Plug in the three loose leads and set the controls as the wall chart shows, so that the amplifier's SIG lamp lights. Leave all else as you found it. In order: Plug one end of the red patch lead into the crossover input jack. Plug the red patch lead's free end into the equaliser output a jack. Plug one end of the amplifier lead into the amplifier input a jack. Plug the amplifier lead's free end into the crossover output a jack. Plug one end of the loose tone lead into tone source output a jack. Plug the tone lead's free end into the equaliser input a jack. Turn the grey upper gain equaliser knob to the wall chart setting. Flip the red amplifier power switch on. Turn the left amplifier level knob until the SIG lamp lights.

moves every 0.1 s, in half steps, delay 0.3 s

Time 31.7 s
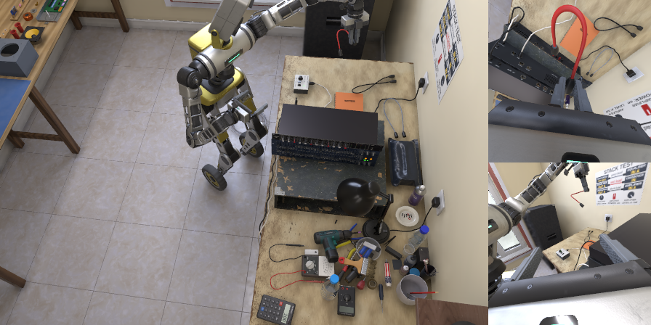C558 R494863555572507569569495428110e417916541 L605845615507597475596500528016e562826679

hold
hold
R500504500 L500504500
R500514500e500514500 L500512500e500514500
R500524500e500526498 L500524500e500526498
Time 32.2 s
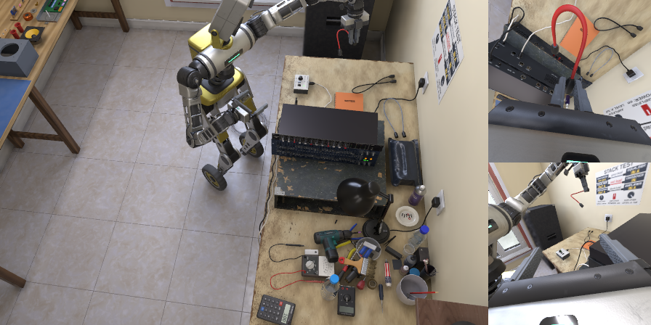C558 R494863555572507569569495428110e418916541 L605845615507597475596500528016e562826679

R500534500e502536498 L500534500e500536498
R500542500e500542502 L500542500e500540500
R500552500e495546507 L500552500e499546504
R500550500e495544505 L500550500e501546504
R500544500e498542502 L500544500e500542500
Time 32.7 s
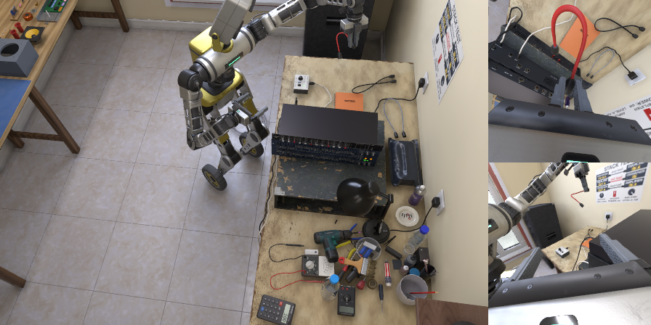C558 R494871555572507569569494428110e417924541 L605853615507597476596500528016e562833680

R500540500e500540498 L500538500e500540500
R500540500e500540500 L500538500e500540500
R500538500e500540498 L500538500e500540500
R500540500e500540500 L500540500e500540500
R500538500e500540498 L500538500e500538500
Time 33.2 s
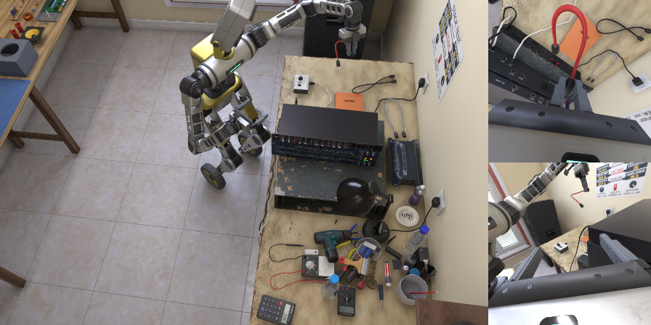C558 R494883555572507569569495428110e417936542 L605865615507597475596500528016e562845680

R500540500e500540500 L500540500e500540500
R500542500e500540500 L500540500e500542500
R500542500e500542500 L500542500e500542500
R500540500e502542498 L498540500e500540500
R500540500e502542500 L498540500e500542500
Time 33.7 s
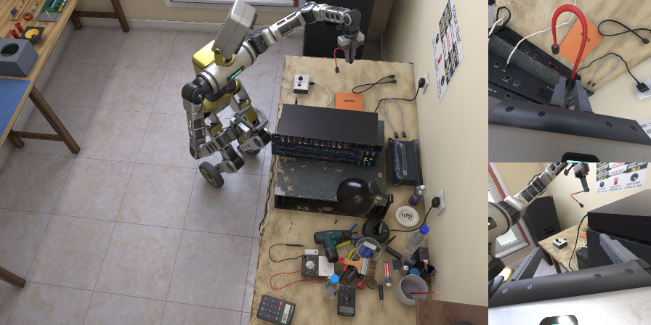C558 R494894555572507569569495428110e417947542 L605876615507597475596500528016e562856680

R500540500e500540500 L500540500e500540500
R500540500e500540500 L502540500e500540500
R500540500e500540500 L500540500e500540500
R500538500e500540498 L500538500e500540500
R500532500e503538494 L500532500e498536498
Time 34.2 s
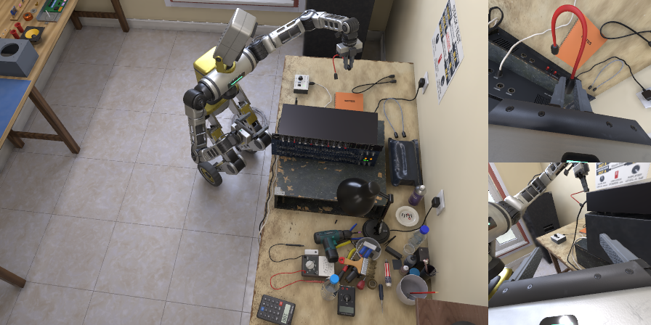C558 R494905555572507569569494428110e417958542 L605888615507597475596500528016e562867680

R500524500e506532491 L500522500e499528496
R498512500e503518494 L500512500e498516498
hold
hold
hold
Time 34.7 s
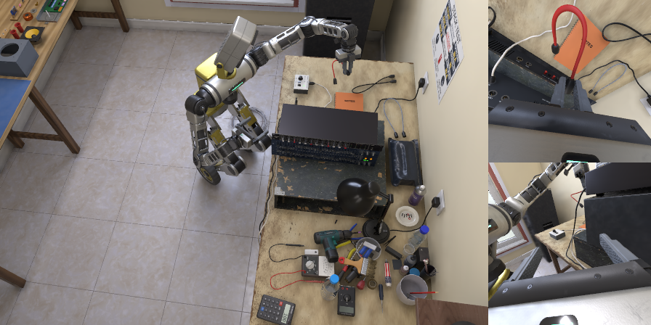C558 R494913555572507569569495428110e418967541 L605895615507597475596500528016e562876679

hold
hold
hold
hold
hold
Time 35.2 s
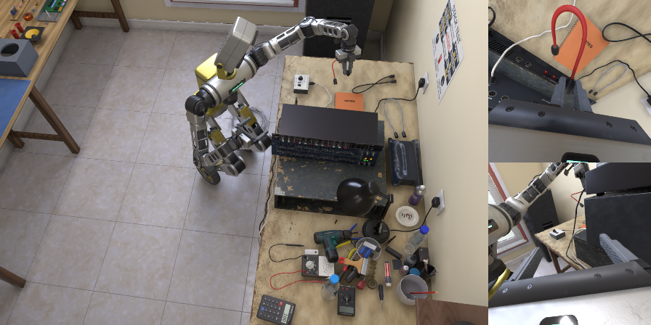C558 R494913555572507569569494428110e418966541 L605895615507597475596500528016e562876679

hold
hold
hold
hold
R496488501500500500460 L489496492500502500500
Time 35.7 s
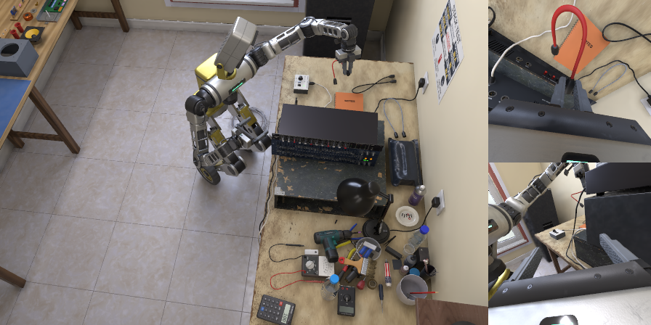C558 R494913555572507569569495428110e418966541 L605895615507597475596500528016e562876679

R491472502500502502460 L479492480500506500500
R485448503497506504460 L464488461500514500500
R483426503495510507460 L451484444500520500500
R488406500492514513460 L444480431498524500500
R497396495489518516476e535390399 L439480424498526500500e498476457
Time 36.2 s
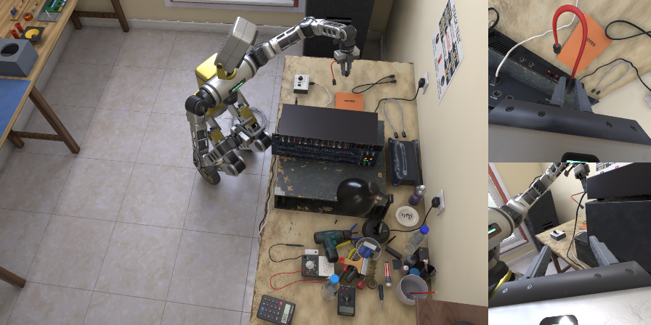C558 R492907555574509567568495426065e418963536 L601894611506597475597500523016e562875678

R512398490489520518500e541372408 L438484415498526500500e498474447
R527406485489522518500e542366426 L440488408498526500500e497476436
R542414479490522519500 L444498406500526502500e497482430
R555422476490522519500 L448504409498524502500e496490432
R568432472490522519500 L454510418498520500500e495494438
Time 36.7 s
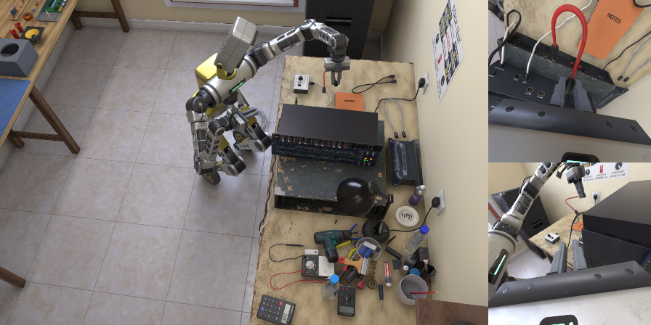C558 R494880553581527552555496417012e427933512 L584889589500596473600500499016e562869664

R581444470492522519500 L462514428498514500500e494496444
R590458466493522517500 L475512449500508500500e493498460
R596472465493522517500 L485508469500504500500
R602486464494520519500 L494504487
R606500463494520519500
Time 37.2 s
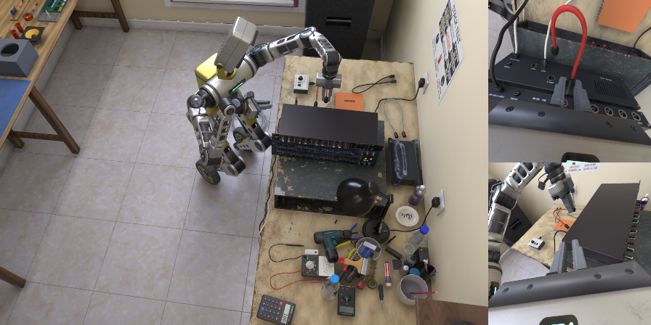C558 R513864545583546532537498407012e442903509 L573892569495596473599500483016e560867648

R608514463497518518500
R606524465497518516500
R602534466497516514500
R597542469498512512500
R584548473499508508500
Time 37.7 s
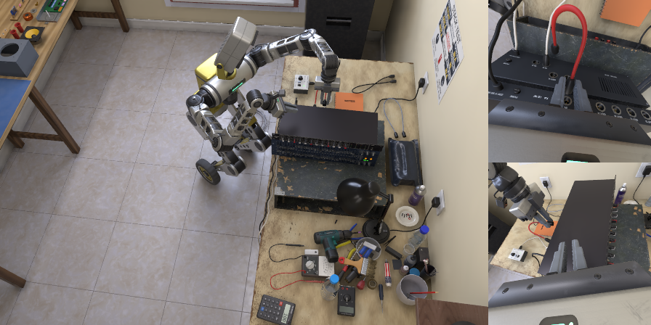C558 R541864535577561516520500402012e456888517 L572892567495596473598500483016e560867647

R569552480499506504500
R545552490
R523552496
R509544498
R502538498
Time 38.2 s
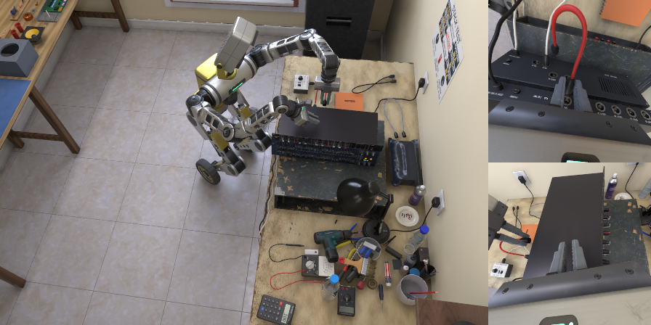C558 R561877528574567509512501401012e466887525 L572892567495596473598500483016e560867647

R502530502e499528494
R502532500e504528499
R503536496e504520499
R503538496e500516498
R505540495e504512501
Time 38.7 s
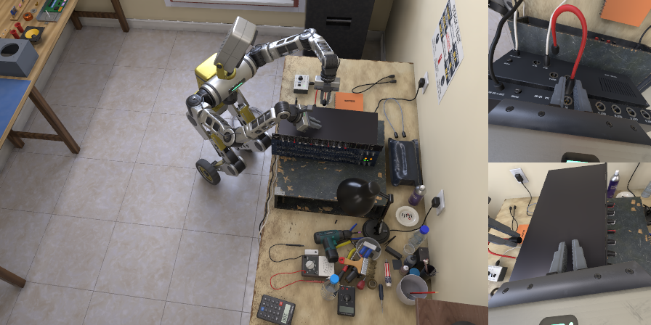C558 R562882528576564509512500401012e465894523 L572892567495596473598500483016e560867647

Re502510500
hold
hold
hold
hold
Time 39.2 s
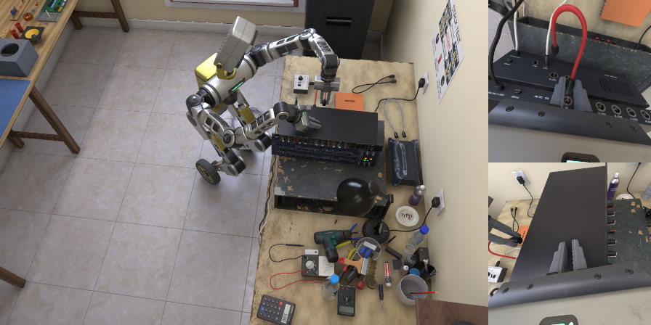C558 R561882528577563509512500401012e465895522 L572892567495596473598500483016e560866647

hold
L503502496
L505502495
hold
L505504497
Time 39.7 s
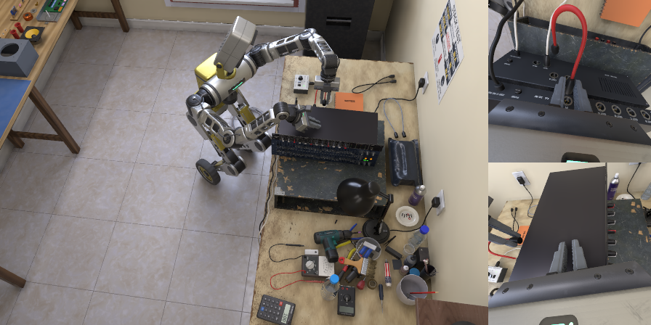C558 R561882528577563509512500401012e465895522 L572892567495596473598500483016e560867647

hold
L503502496
hold
hold
hold
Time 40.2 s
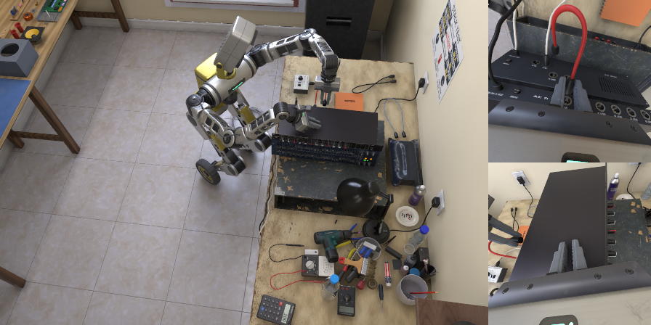C558 R561882528577563509512500401012e465895522 L572892567495596473598500483016e560867646

hold
hold
hold
L505502493
L504502487
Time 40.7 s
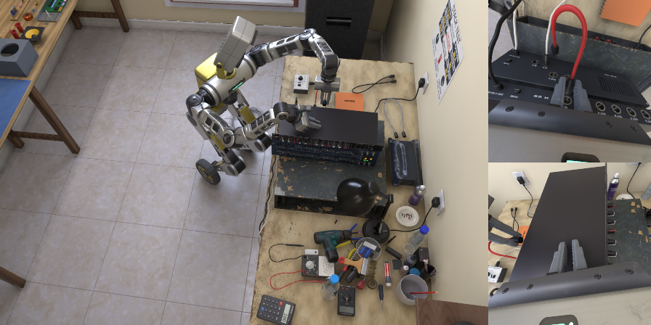C558 R561882528577563509512500401012e465895522 L572892567495596473598500483016e560867646

L504502478
L505502474
L503502472
L501502474498500502500
L498502475
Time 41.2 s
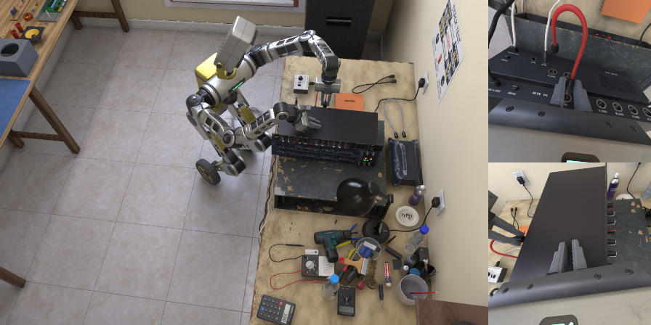C558 R561882528577563509512500401012e465895522 L572892563495596473598500483016e559866642

L500504476498500502500
L500504478498500500500
L498502475494500499500
R505540493 L499502473494500501500
R504540491 L499502471
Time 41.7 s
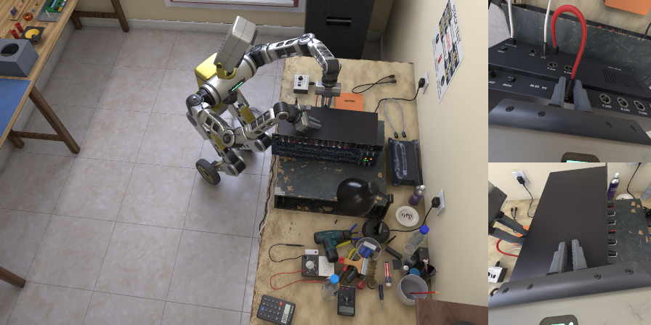C558 R561882529577563509512500401012e465895522 L572892559495596473599500483016e558867638

R504540491500500510500
hold
hold
R507540493 L498502479
hold
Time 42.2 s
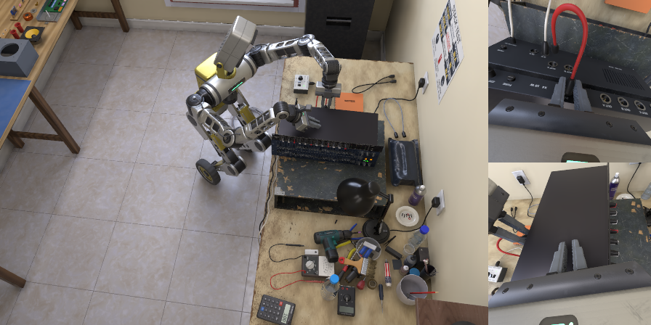C558 R561882529577564509512499401012e465895522 L572892558495596473598501483016e557867637

hold
hold
L499502484496500499500
L500504490498500500500
L501504496
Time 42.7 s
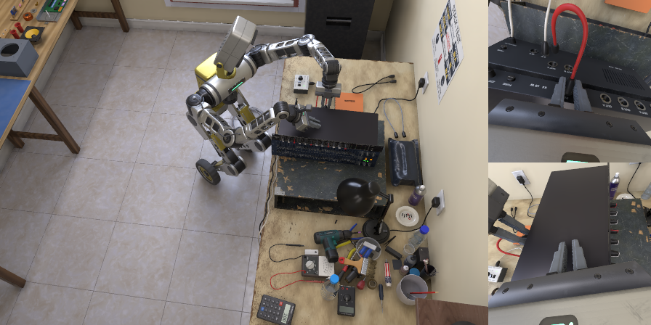C558 R561882529577564509512500401012e465895522 L572892558495596473598501483016e557867637

L502504498500500500500
L502504500
hold
hold
L500504498502500500516
